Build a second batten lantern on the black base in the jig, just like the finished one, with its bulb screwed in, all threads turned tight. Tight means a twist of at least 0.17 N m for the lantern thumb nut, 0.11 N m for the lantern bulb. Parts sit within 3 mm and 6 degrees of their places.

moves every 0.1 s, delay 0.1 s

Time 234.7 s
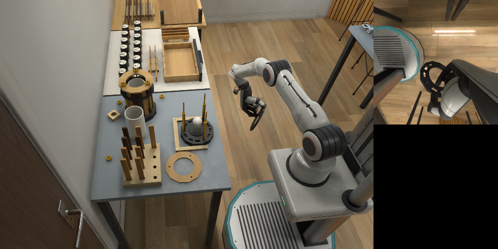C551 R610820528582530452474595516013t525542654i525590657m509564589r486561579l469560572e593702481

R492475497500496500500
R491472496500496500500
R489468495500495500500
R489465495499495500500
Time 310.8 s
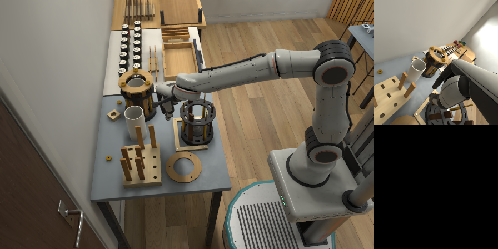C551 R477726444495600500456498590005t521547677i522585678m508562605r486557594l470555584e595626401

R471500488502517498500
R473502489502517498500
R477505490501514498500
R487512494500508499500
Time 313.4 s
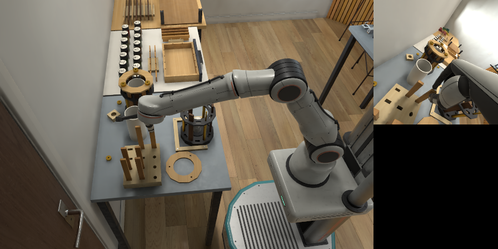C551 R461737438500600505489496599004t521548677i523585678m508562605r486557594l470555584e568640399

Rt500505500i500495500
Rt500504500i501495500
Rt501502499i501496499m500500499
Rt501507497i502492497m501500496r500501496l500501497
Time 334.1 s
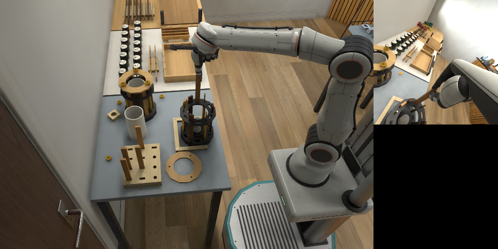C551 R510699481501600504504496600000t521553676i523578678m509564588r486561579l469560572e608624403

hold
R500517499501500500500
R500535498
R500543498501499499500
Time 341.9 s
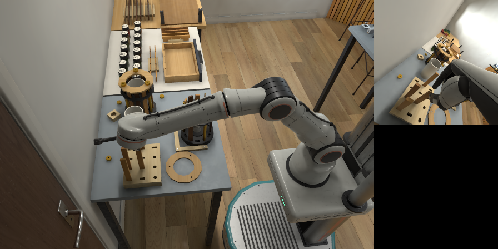C551 R450731410500600505489495599004t521548676i523585678m509562606r486557594l470555585e560647389

R500514500
R501511501
R501506501499500500500
hold
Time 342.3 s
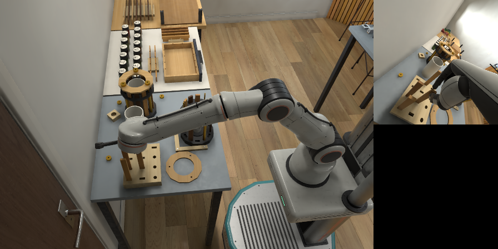C551 R449737410500600505489495599004t521548676i523585678m509562606r486557594l470555585e558648388

hold
R502499500t500501500i500498500
Rt500503500i500496500
hold
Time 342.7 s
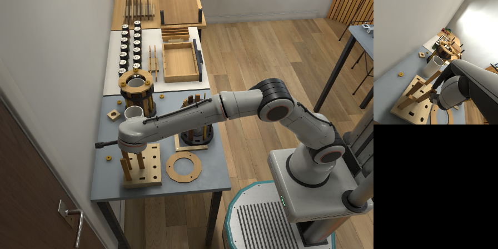C551 R450737410500600504489496599003t521549676i523584678m508562606r486557594l470555585e558649389

Rt500503500i500496500
Rt500503500i500496500
Ri500496500
Rt500499500i500499500
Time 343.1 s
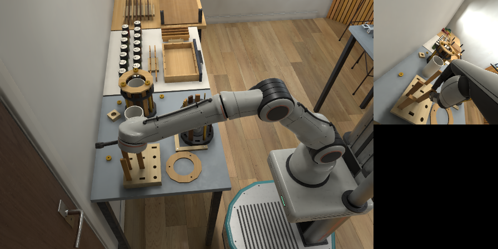C551 R450737410500600504489496599000t521552676i523580678m508562606r486557594l470555585e558649389

Rt501503499i501496498m500500499r500500499l500500499
Rt501508498i501492497m501499495r500500496l500500496
Rt501512496i502489496l501500496
Rm500500495r500500496l501501496
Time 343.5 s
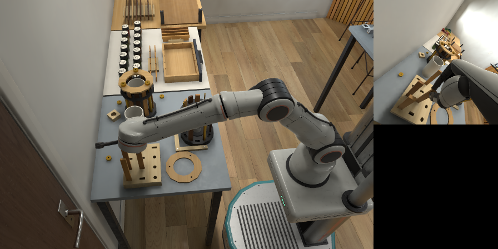C551 R450737410500600504489496599000t521552676i523578678m509562604r486557593l470555584e558649389

Rt501511497m500500495r500500496l501501496
Rr500500496
Rm500500496r500501496l501501497
Rm500500496r500501496l500501497
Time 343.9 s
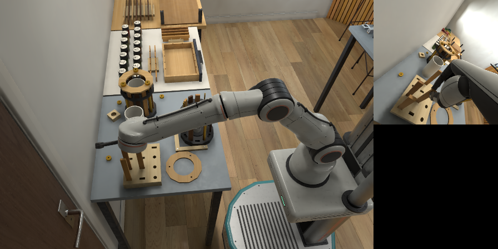C551 R450737410500600504489496599000t521553676i523578678m509562597r486557587l470556578e558649389

R501495501
R501476501m500500496r499501496l500501497
R503457502m500500496l500501497
R514453508500501500500
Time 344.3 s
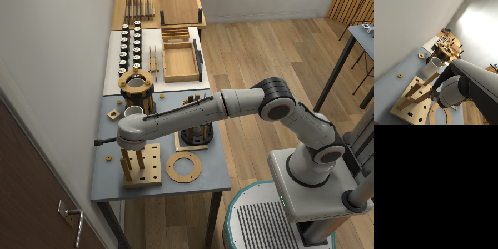C551 R449730410500600504489496599000t521553676i523578678m509562593r486558582l470558575e559648389

R526460515500502499500m500501497r500502498l500501498
R535466522500502500500
R540470525500503500500
R541472524500503499500m500501499r499502499
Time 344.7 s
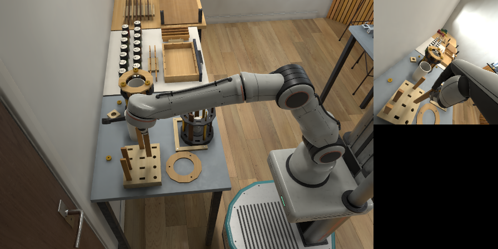C551 R461714417500600504492496600000t521553676i523578678m509563589r486560580l469559572e570639392

R541472524501503499500
R541472525501503499500
R542472525501503499500
R542472525500503499500
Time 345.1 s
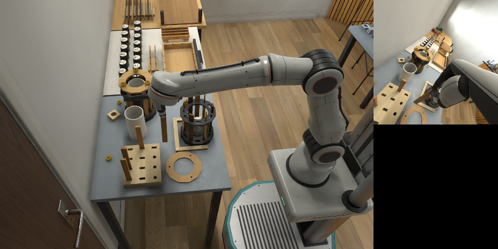C551 R478702428500600504496496600000t521553676i523578678m509564589r485561579l469559572e586630396

R541472525500503498500
R541472525501503498500
R541473524501503499500
R542473525501503499500
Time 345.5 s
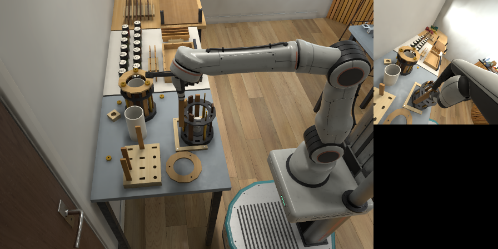C551 R495690439500600505500495600000t521553676i523578678m509564589r485561579l469559572e602625398

R541477524500503499500
R531496518
R519515511501502498500
R508523505
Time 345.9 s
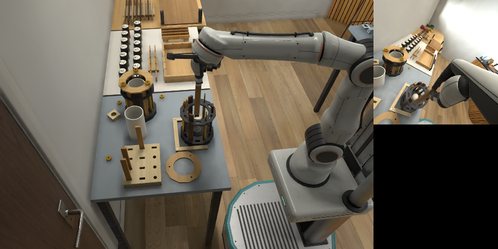C551 R510684448500600504503496600000t521553676i523578678m509564589r485561579l469559572e616623398

R502518502
R500513500
R501509500500500500500
R501504500
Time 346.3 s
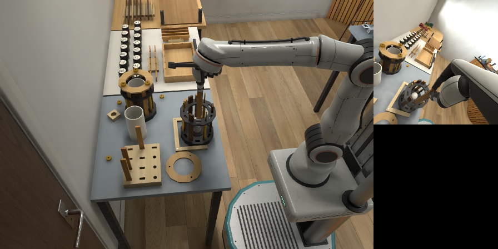C551 R511692449502600505504495600000t521553676i523578678m509564589r485561579l469559572e617623398

hold
hold
Rt502511497
hold
hold
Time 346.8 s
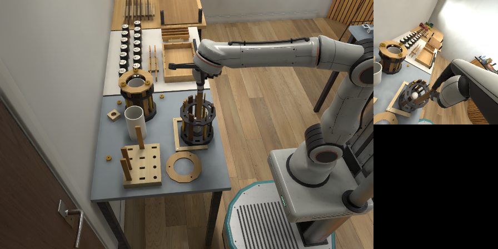C551 R511693449501600505503495600000t521553676i523578678m509564589r485561579l469559572e617623398

R500504498
R499508497
R500509498
R501508500
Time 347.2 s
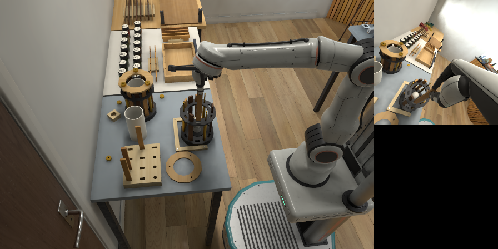C551 R511694448501600505504495600000t522553676i523578678m509564589r485561579l469559572e617623398

R501508500
R500509500
R501506500
R501504500
